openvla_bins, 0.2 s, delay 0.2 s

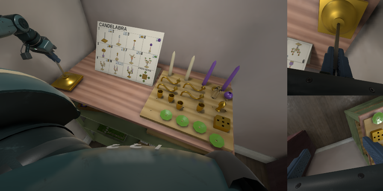R 475 114 233, 0 65 76, -86 -39 33, 110. L -456 -187 663, 9 37 93, -96 -22 18, 8. Base. Head 31 50. Camera 548, 0 -65 -76

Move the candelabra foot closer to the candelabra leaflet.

128 128 128 128 128 128 255 128 128 128 128 128 128 1 128 128 128 128 128
